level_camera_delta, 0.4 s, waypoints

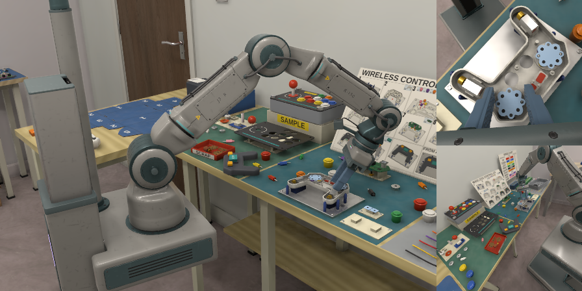R 299 597 1177, -50 87 5, 11 1 99, 38. Base. Camera 649, -2 37 93, 100 5 0

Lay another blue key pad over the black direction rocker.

R499502500500500500503 B500500500
